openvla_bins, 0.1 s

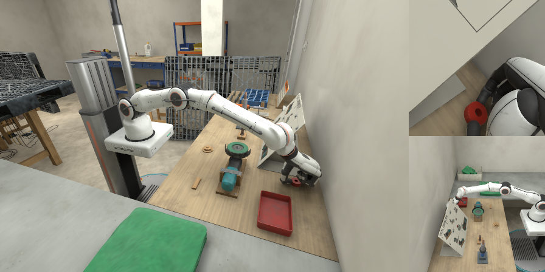R 397 207 799, 3 87 50, 100 -4 2, 18, tips 24 37 154, 24 92 156, 9 62 95, -14 58 85, -30 57 76. Base. Camera 590, -2 -87 -50

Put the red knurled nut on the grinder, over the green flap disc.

128 125 126 128 128 128 7 128 128 128 128 128 128 128 128 127 128 128 127 128 128 127 128 128 128
